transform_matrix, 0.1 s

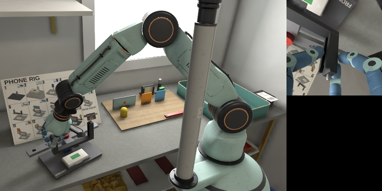R 294 544 159, 32 24 -92, -32 94 13, 22, tips 0 -27 148, 10 10 146, -13 10 148. Base. Camera -467 620 772, 75 -45 -48, -47 -88 8
matrix: -0.895 -0.316 0.315 0.294 -0.248 0.939 0.236 0.544 -0.371 0.133 -0.919 0.159; gripper: 0.022; thumb: 0.000 -0.027 0.148; index: 0.010 0.010 0.146; middle: -0.013 0.010 0.148
base: 0.000 0.000 0.000

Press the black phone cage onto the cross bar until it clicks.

matrix: -0.895 -0.316 0.315 0.294 -0.249 0.939 0.237 0.544 -0.371 0.133 -0.919 0.159; gripper: 0.056; thumb: 0.000 -0.037 0.147; index: 0.029 0.018 0.146; middle: -0.030 0.018 0.147
